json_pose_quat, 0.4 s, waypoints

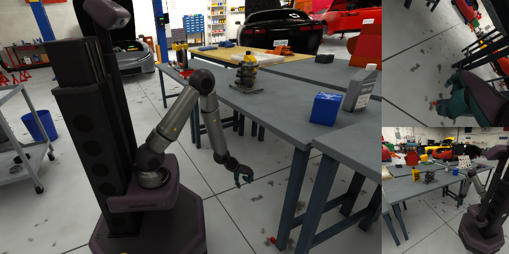R 472 122 307, 9 -16 -98, 91 40 2, 30, tips 15 17 125, 15 80 125, 6 44 74, -10 41 65, -22 39 59. Base. Camera 242 -639 1059, -2 88 -47, 100 -2 -7
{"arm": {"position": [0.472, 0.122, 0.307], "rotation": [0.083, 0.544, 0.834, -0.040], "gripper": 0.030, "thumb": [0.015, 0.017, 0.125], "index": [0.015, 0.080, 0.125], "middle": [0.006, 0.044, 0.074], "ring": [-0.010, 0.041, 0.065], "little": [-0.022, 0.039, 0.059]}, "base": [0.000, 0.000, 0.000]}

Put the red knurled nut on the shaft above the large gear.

{"arm": {"position": [0.519, 0.085, 0.186], "rotation": [0.220, 0.482, 0.841, -0.106], "gripper": 0.023, "thumb": [0.015, 0.021, 0.124], "index": [0.015, 0.072, 0.125], "little": [-0.021, 0.039, 0.060]}}
